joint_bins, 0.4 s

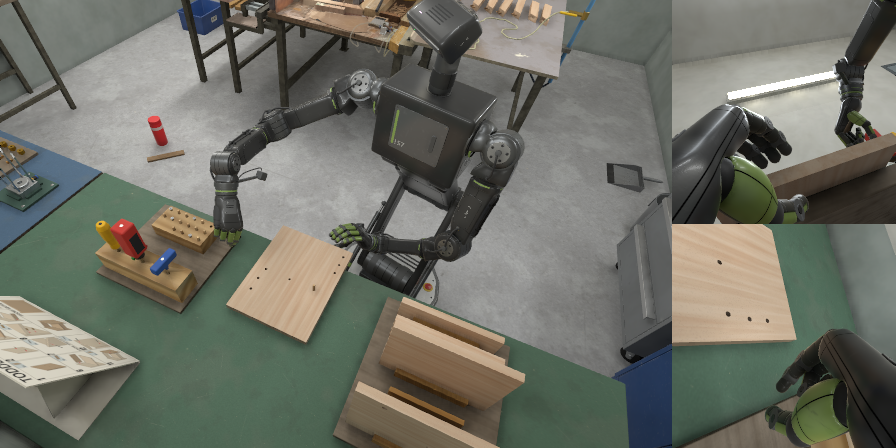R joints 45 47 -34 85 72 -67 -45, 575 -301 890, 23 -14 -96, 53 85 0, 7, tips 15 31 124, 15 62 125, 6 44 74, -10 40 66, -21 39 59. L joints 22 5 -104 62 -111 -94 128, 332 -102 794, 92 -40 4, 7 6 -100, 42, tips 15 -18 124, 20 -76 125, 4 -76 125, -12 -76 122, -27 -78 109. Torso joints 407. Base. Camera 951 303 1778, -54 -35 -77, -60 80 6

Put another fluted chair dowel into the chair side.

143 133 139 72 154 116 69 18 128 128 128 128 128 128 128 128 128 128 128 128 128 128 128 128 128 128 128 128 128 128 111 128 128 128 128 128 128 128 128 128 128 128 128 128 128 128 128 128 128 128
